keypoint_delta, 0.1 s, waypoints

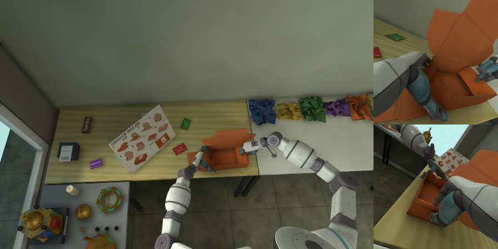R 368 1706 687, -21 98 -1, -98 -21 2, 12, tips 21 30 152, 26 70 151, 9 55 81. L 158 1750 667, 86 51 10, 11 1 -99, 119, tips 18 26 144, 28 -147 139, 4 -146 145. Base. Camera 2578, -1 88 47, 100 1 0

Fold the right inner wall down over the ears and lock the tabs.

R496503499495497500518503499t503517496i500499501m500501498 L505500501500500499500501499t503479507i501504502m501519504 B500500501
